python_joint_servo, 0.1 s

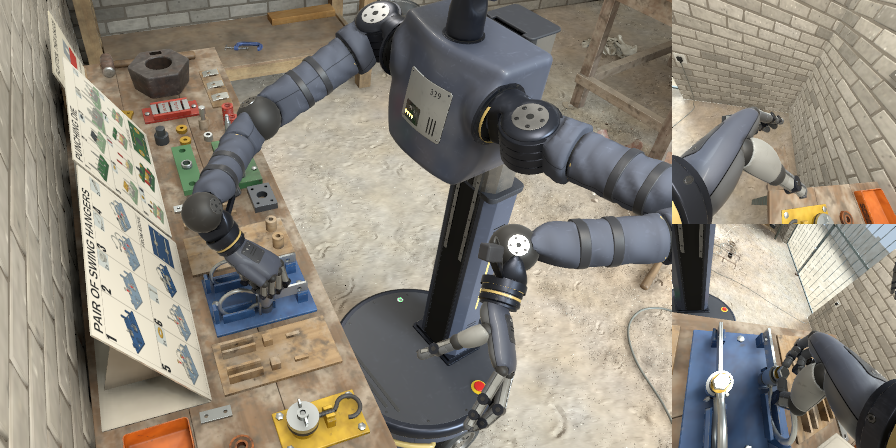R joints 66 4 -68 57 95 -90 -85, 519 49 62, 0 -1 -100, -68 74 -1, 8, tips 17 28 107, 18 59 108, 6 43 74, -10 40 66, -22 39 59. L joints 70 105 -76 136 35 -68 156, 448 484 247, 78 -13 -61, -4 -99 16, 96, tips 15 12 123, 21 -106 124, 4 -106 125, -13 -107 122, -28 -104 102. Torso joints 739. Base. Camera 864 797 1025, -41 -60 -69, -84 54 3
right.servo_j([1.152, 0.077, -1.179, 0.993, 1.664, -1.564, -1.480])
right.gripper.move(0.008)
right.move_thumb(0.017, 0.028, 0.107)
right.move_index(0.018, 0.059, 0.108)
right.move_middle(0.006, 0.043, 0.074)
right.move_ring(-0.010, 0.040, 0.066)
right.move_little(-0.022, 0.039, 0.059)
left.servo_j([1.220, 1.832, -1.320, 2.376, 0.612, -1.195, 2.726])
left.gripper.move(0.096)
left.move_thumb(0.015, 0.012, 0.123)
left.move_index(0.021, -0.106, 0.124)
left.move_middle(0.004, -0.106, 0.125)
left.move_ring(-0.013, -0.107, 0.122)
left.move_little(-0.028, -0.104, 0.102)
torso.move(0.739)
base.move(0.000, 0.000, 0.000)

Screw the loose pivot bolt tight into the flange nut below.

right.servo_j([1.085, 0.233, -1.173, 1.274, 1.564, -1.300, -0.993])
right.gripper.move(0.000)
right.move_thumb(0.018, 0.036, 0.103)
right.move_index(0.019, 0.055, 0.105)
right.move_middle(0.006, 0.043, 0.072)
right.move_ring(-0.010, 0.040, 0.063)
right.move_little(-0.021, 0.040, 0.057)
left.servo_j([1.220, 1.833, -1.319, 2.377, 0.613, -1.196, 2.726])
